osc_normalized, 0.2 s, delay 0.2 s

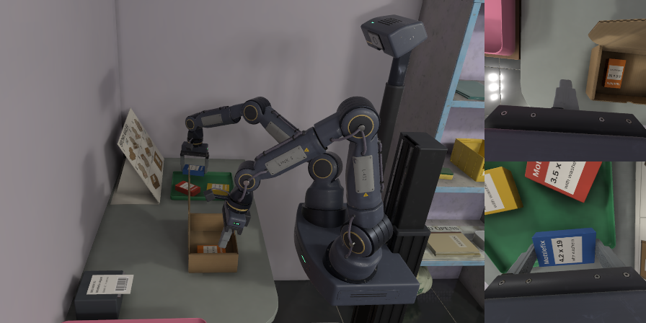R 531 -568 56, 0 0 -100, 98 -19 0, 94. L 454 147 182, 26 0 -97, 1 -100 0, 0. Base. Camera 552 1126 908, -12 -90 -43, -99 10 7

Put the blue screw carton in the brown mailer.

[-0.059, 0.302, 0.045, -0.002, -0.003, 0.031, -0.44, 0.000, 0.000, 0.000, 0.000, 0.000, 0.000, 1.00, 0.000, 0.000, 0.000]
